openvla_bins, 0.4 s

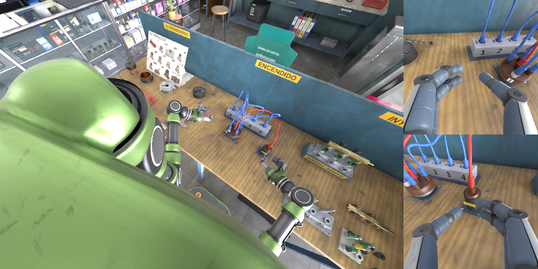R 377 135 739, 20 -50 84, 98 18 -12, 30, tips 0 -25 145, 12 23 146, -12 23 147. L 42 -134 857, 66 -20 73, 62 69 -38, 28, tips 0 23 145, 12 -22 146, -12 -22 147. Base. Camera 827, 0 -48 -88

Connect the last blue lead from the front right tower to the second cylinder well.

138 135 125 121 125 130 62 128 128 128 128 128 128 128 128 128 119 132 122 125 122 123 57 128 128 128 128 128 128 128 128 128 128 128 128
